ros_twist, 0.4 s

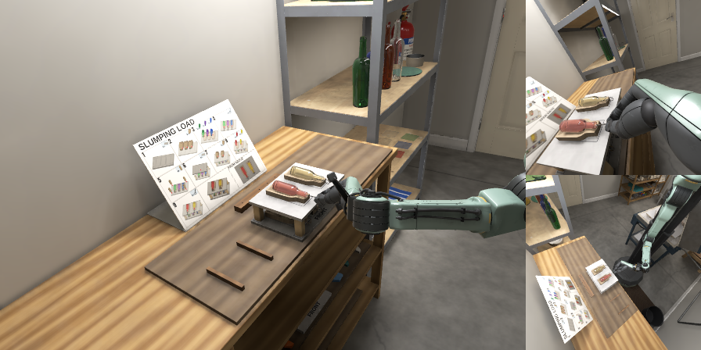R 549 -1 118, 83 -17 -54, -20 -98 1, 0, tips 20 48 149, 23 61 150, 8 53 82, -13 50 72. Base. Camera 218 786 697, 47 -72 -50, -86 -50 -10

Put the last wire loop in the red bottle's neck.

twist: {linear: {x: 0.056, y: -0.007, z: -0.007}, angular: {x: 0.00, y: 0.00, z: 0.01}}
gripper: {position: 0.000}
thumb: {thumb_x: 0.000, thumb_y: 0.000, thumb_z: 0.000}
index: {index_x: 0.000, index_y: 0.000, index_z: 0.000}
middle: {middle_x: 0.000, middle_y: 0.000, middle_z: 0.000}
ring: {ring_x: 0.000, ring_y: 0.000, ring_z: 0.000}
cmd_vel: {linear: {x: 0.000, y: 0.000}, angular: {z: 0.000}}
